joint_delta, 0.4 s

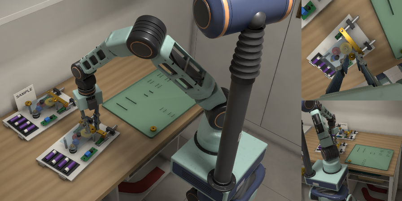R joints -50 37 -35 105 28 47 19, 477 189 94, 0 0 -100, -32 -95 0, 26. Torso joints 365. Base. Camera -357 794 1068, 50 -58 -64, -75 -66 0

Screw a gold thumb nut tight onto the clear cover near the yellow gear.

R411545375502604539955492 B500500500
